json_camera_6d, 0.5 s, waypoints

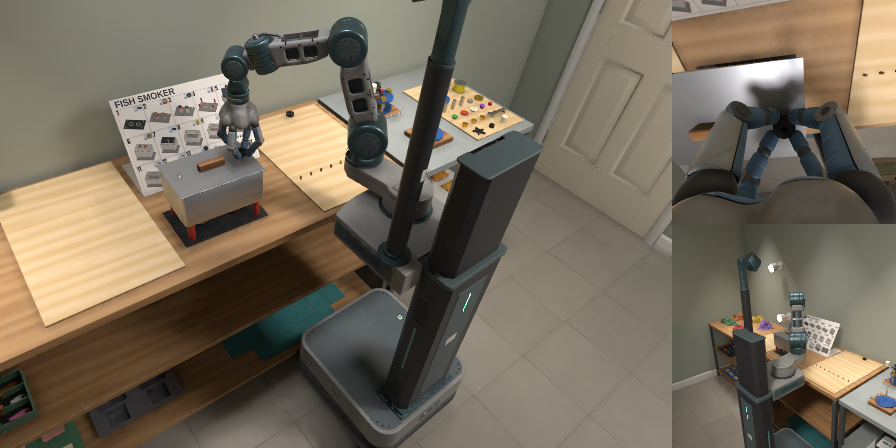R -274 -215 1440, -8 74 67, 96 23 -14, 26, tips 0 -21 157, 21 0 157, 0 24 157, -23 0 157. Base. Camera 1063, 9 -73 -68
{"arm": {"position": [-0.274, -0.215, 1.440], "rotation": [0.257, -0.634, 0.729, 0.963, 0.232, -0.137], "gripper": 0.026, "thumb": [0.000, -0.021, 0.157], "index": [0.021, 0.000, 0.157], "middle": [0.000, 0.024, 0.157], "ring": [-0.023, 0.000, 0.157]}, "base": [0.000, 0.000, 0.000]}

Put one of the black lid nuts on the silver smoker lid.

{"arm": {"position": [-0.274, -0.212, 1.444], "rotation": [0.270, -0.631, 0.728, 0.959, 0.242, -0.146], "gripper": 0.011, "thumb": [0.000, -0.009, 0.151], "index": [0.001, 0.003, 0.146], "middle": [-0.002, -0.001, 0.144], "ring": [-0.001, 0.003, 0.144]}, "base": [0.000, 0.000, 0.000]}
